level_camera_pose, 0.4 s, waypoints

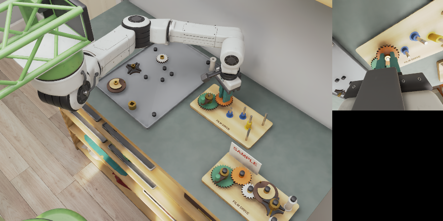R 203 1035 842, 0 100 0, 44 0 -90, 16. Base. Camera 1916, -1 80 60, 100 2 0
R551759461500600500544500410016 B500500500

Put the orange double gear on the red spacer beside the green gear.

R551760461500600500545500410000
